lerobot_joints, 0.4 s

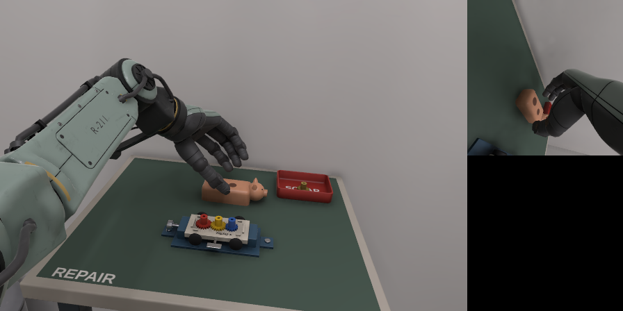R joints -5 7 91 -38 -59 -4, 649 -91 853, 6 -64 -77, 100 6 4, 66, tips 20 14 148, 27 98 150, 5 99 150, -16 99 145. Torso joints 708. Camera 74 -191 1173, 89 14 -43, 18 -98 6
{"j1.pos": -4.5, "j2.pos": 7.4, "j3.pos": 91.0, "j4.pos": -38.2, "j5.pos": -58.7, "j6.pos": -3.5, "grip.pos": 57, "thumb_x.pos": 19.5, "thumb_y.pos": 13.8, "thumb_z.pos": 148.4, "index_x.pos": 26.8, "index_y.pos": 98.5, "index_z.pos": 150.0, "middle_x.pos": 5.3, "middle_y.pos": 99.1, "middle_z.pos": 150.0, "ring_x.pos": -15.8, "ring_y.pos": 99.2, "ring_z.pos": 145.5, "t1.pos": 707.9}

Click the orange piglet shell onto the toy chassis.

{"j1.pos": -4.6, "j2.pos": 7.6, "j3.pos": 85.7, "j4.pos": -40.5, "j5.pos": -55.0, "j6.pos": 0.6, "grip.pos": 57, "thumb_x.pos": 18.9, "thumb_y.pos": 13.6, "thumb_z.pos": 148.4, "index_x.pos": 26.8, "index_y.pos": 98.7, "index_z.pos": 150.0, "middle_x.pos": 5.3, "middle_y.pos": 98.8, "middle_z.pos": 149.9, "ring_x.pos": -15.8, "ring_y.pos": 99.0, "ring_z.pos": 145.4, "t1.pos": 707.9}
